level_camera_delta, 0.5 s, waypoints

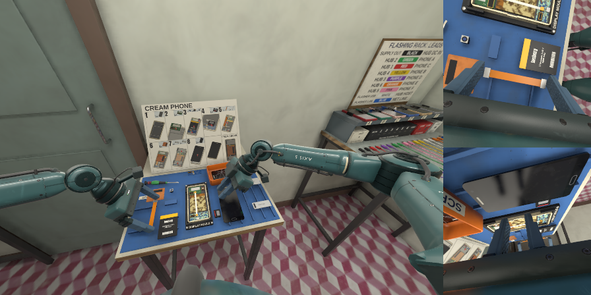R 0 430 338, -59 80 -12, 20 0 -98, 25. L -221 438 268, 51 85 11, 20 1 -98, 102. Base. Camera 478, 0 58 82, 100 0 0

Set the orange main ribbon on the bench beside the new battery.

R517498504501500496500 L484516493500500500494
